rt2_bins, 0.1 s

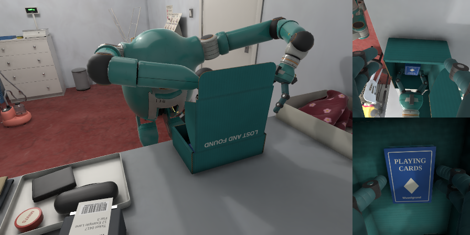R 501 4 810, 0 -1 -100, -100 1 0, 71, tips 0 -45 145, 12 43 147, -12 43 147. L 488 263 915, 0 -49 -87, 100 1 0, 96, tips 0 58 146, 12 -56 147, -12 -56 147. Base. Camera 1058 -284 1238, -84 29 -46, 34 94 -4

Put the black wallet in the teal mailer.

0 128 128 144 128 128 128 109 128 128 128 128 128 128 128 128 128 128 128 128 128 128 128 61 128 128 128 128 128 128 128 128 128 128 128 128
